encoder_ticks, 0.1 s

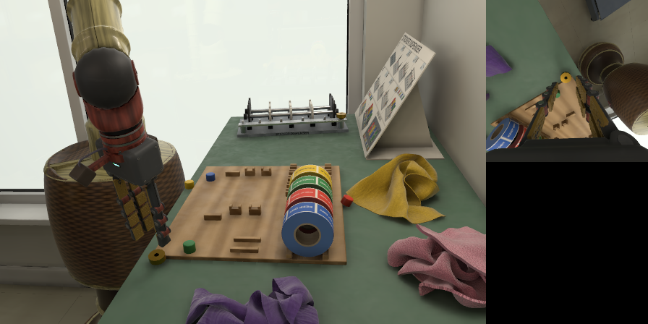R joints 59 19 25 80 7 67 -128, 349 -477 71, -1 23 -97, -91 41 11, 40. Torso joints 91. Camera 690 -1101 450, -25 90 -36, 97 24 -7
2722,2268,2333,2959,2123,2812,597,40,91

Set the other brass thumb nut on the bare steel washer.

2720,2270,2337,2961,2119,2800,598,40,91
